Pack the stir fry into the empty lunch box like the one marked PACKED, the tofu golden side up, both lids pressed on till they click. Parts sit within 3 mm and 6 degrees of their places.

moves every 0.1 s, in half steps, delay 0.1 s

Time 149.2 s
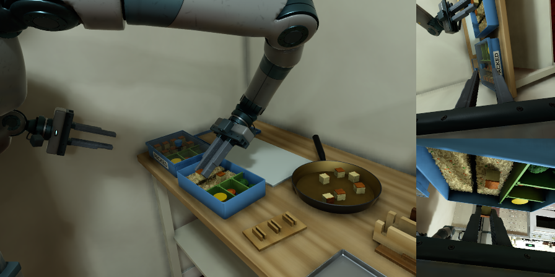C524 R486608431435557450560500420021e539507406 L419589461582544537461589478030e306593383

R502524499500498500500
R500536500
R499540498
R499538498
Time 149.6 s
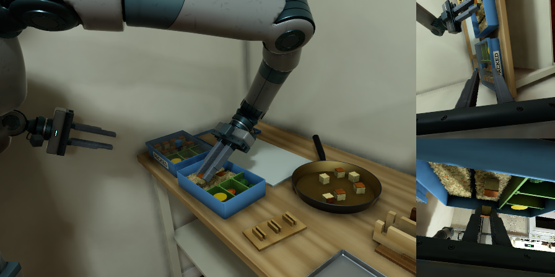C524 R486612431435557450561500421021e538509408 L419589461582544537461589478030e306593383

R499532498
hold
R497508499
hold
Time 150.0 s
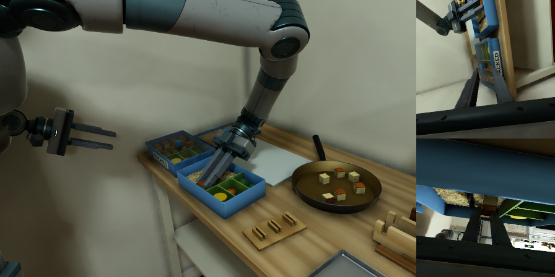C524 R486617431435557450561500421021e536513411 L419589461582544537461589478030e306593384

hold
hold
R499498498500500500507
hold
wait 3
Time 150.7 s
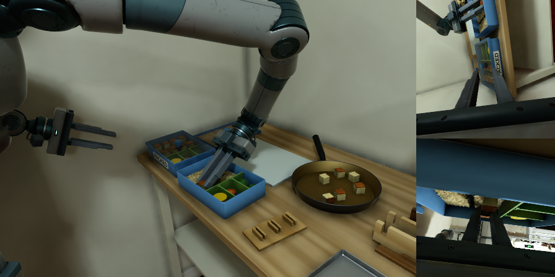C524 R486618431435557450561500421021e536514411 L419589461582544537461589478030e306593383

hold
R496494497
R496476497
R499456498502500499500
R513436500505502496500
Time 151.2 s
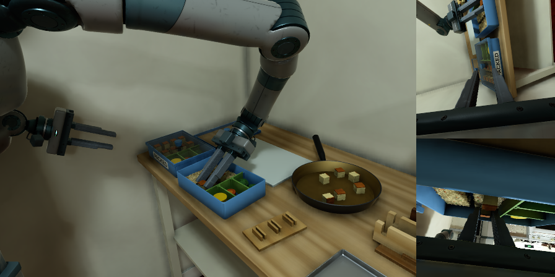C524 R486617431435557450561500421028e537513410 L419589461582544537461589478030e306593383

R529432501507504492500
R563448503512510483500
R594474501517512476503
R617494504521516470500
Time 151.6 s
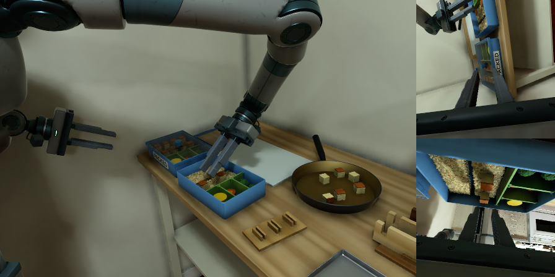C524 R491606432437562454559500419028e540505402 L419589461582544536461590478030e306593384

R625506506522516467500
R630510506521518465500
R630510508520518464500
R632510507519518462500
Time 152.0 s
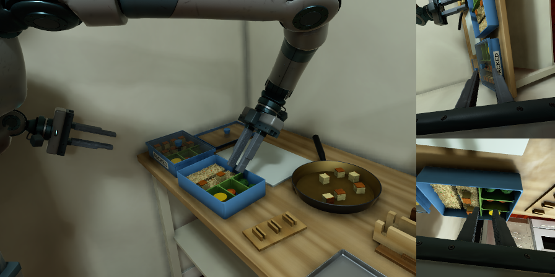C524 R513607433446578469551500414031e543497390 L419589460582544536461590478030e306593384

R632510507519516462500
R633510505518516460500
R633508505517516461500
R633506505517516461500
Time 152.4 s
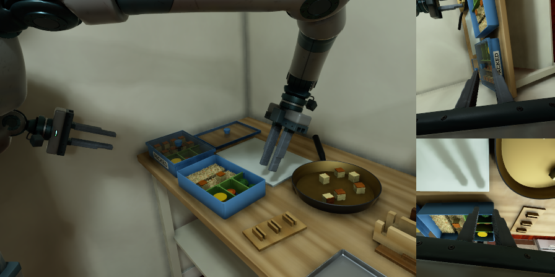C524 R537609434463592483541500409031e544493382 L419589461582544536461590478030e306593384

R635506504516518459500
R633506505514516460500
R624510505513516463500
R597518502509512469500
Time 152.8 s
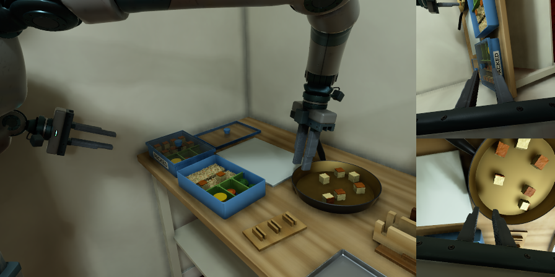C524 R561611435485599495532500405031e544491378 L419589461582544537461589478030e306593384

R565526502507508479500
R533520500503504488500
hold
hold
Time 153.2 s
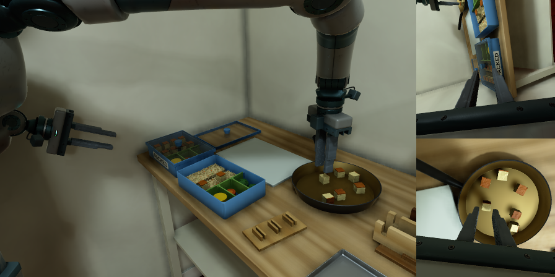C524 R575615436499600500526500403031e544492379 L419589461582544537461589478030e306593384

hold
hold
hold
R500516500500494500500
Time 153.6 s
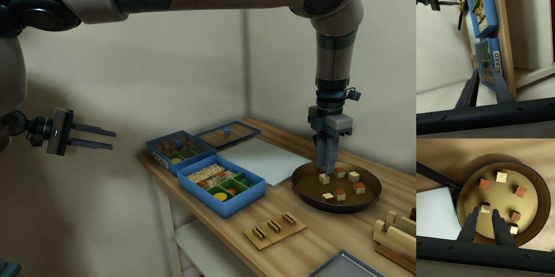C524 R576615435500600500526500403031e544492379 L419589461582544537461590478030e306593384

R500534500500488500500
R500548500
R499546498
R499530498502498499500
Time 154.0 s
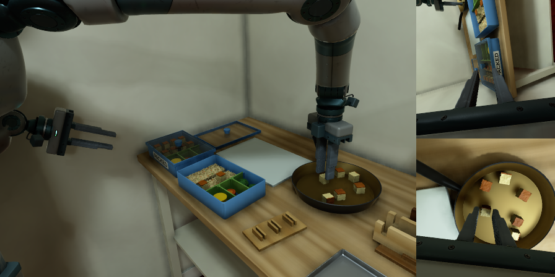C524 R576621436500600500531500405031e544494382 L419589461582544537461589478030e306593384

hold
hold
hold
R497498499
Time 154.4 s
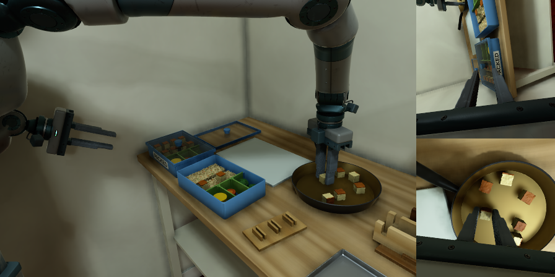C524 R576624436500600500531500405031e544496384 L419589461582544537461590478030e306593384

R497498499500500500497
hold
R497496499500500500497
hold
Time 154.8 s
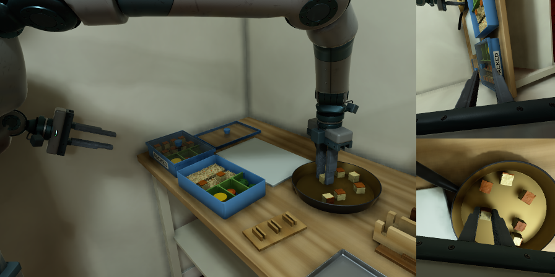C524 R576624436500600500531500405025e544496384 L419589461582544536461589478030e306593384

R497496499500500500497
hold
R499498498500500500497
hold
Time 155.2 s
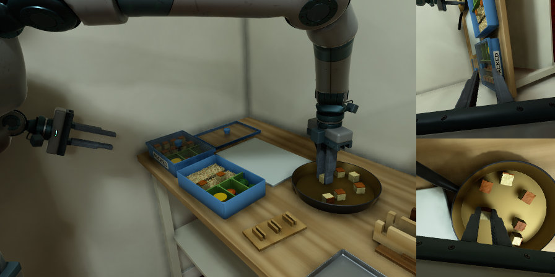C524 R576624436500600500531500405022e544497384 L419589461582544537461590478030e306593384

hold
R497498499500500500496
R497498499500500500509
R497498499500500500497
R497498499499500498496
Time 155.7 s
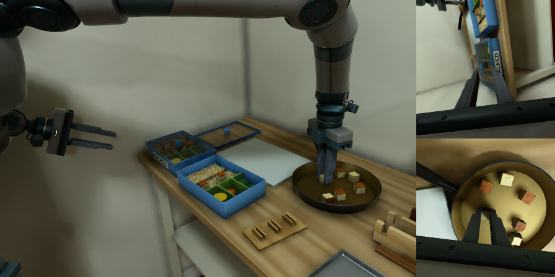C524 R576624436500600500531500405019e543497385 L419589461582544537461589478030e306593384

R496496497499500498509
R497496499500500500497
hold
R499496498502500499509
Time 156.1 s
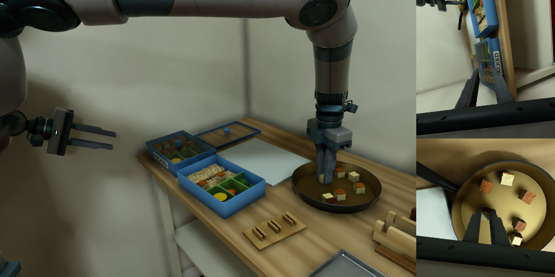C524 R576624436500600500531500405019e543497384 L419589461582544537461589478030e306593384

hold
hold
R496498497500500500500
hold
R497494499
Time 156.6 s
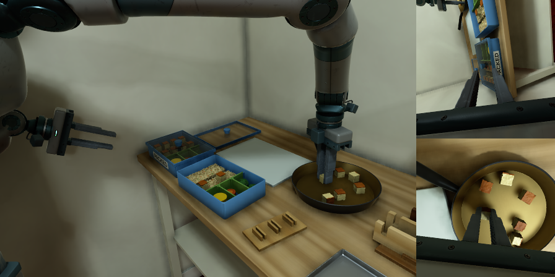C524 R576624436500600500531500405019e544496384 L419589461582544537461590478030e306593384

R499476498500496500500
R499458498500488500500
R499458498500462500500
R496472497500436500500
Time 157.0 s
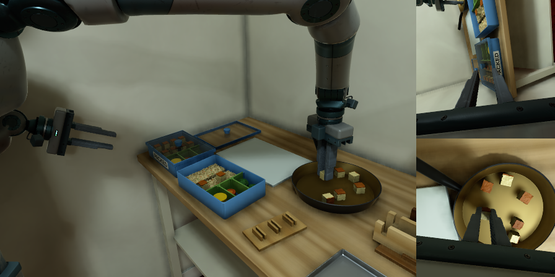C524 R576620436500600500536500407019e544495383 L419589461582544536461589478030e306593384

R496488500500416500500
R497498499500408500500
R496502497500404500500
R496502497500402500500
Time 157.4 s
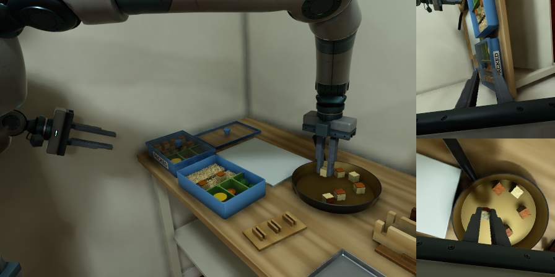C524 R576618436500600500576500435019e544494381 L419589461582544537461589478030e306593384

R496502497502402499500
R497502499502402499500
R496502497500402500500
R497502499500402500500
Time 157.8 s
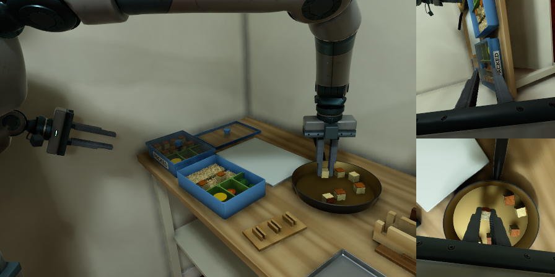C524 R576619436500600501599500490019e544494381 L419589461582544537461590478030e306593384

R497504499500404500500
R497508499500408500500
R496518497500426500500
R496524497500448500500
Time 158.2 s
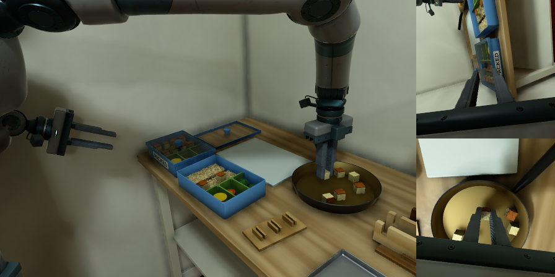C524 R576621436500600500589500546019e544495382 L419589461582544537461589478030e306593384

R497520499500472500500
hold
hold
hold
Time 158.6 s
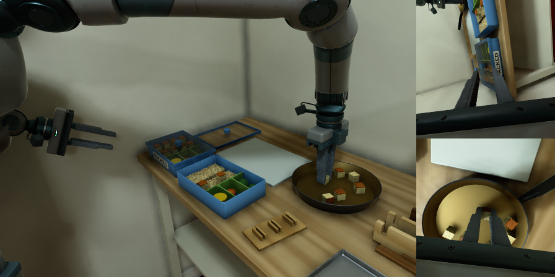C524 R576624436499600500580500561019e543497384 L419589461582544537461590478030e306593384

hold
hold
R497498499500500500511
hold
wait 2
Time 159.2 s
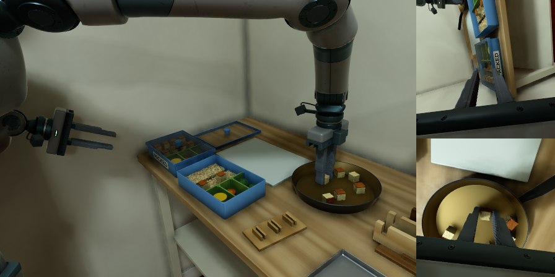C524 R576624436499600500580501561030e543497384 L419589461582544537461589478030e306593384

R496484497
R496462497
R496440500493500495500
R494430501482498486500
R490442507465498473500
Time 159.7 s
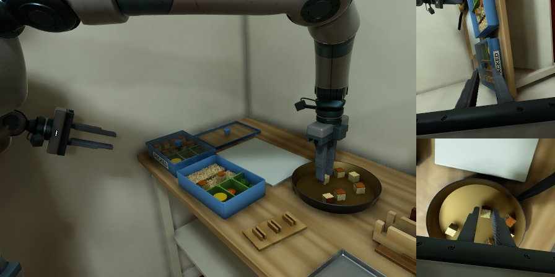C524 R575620436500600499580501561030e544494382 L419589461582544537461589478030e306593384

R488466512447500459500e494532571
R487488519435500449500e485562625
R489498523430500443500
R488506521437500448500
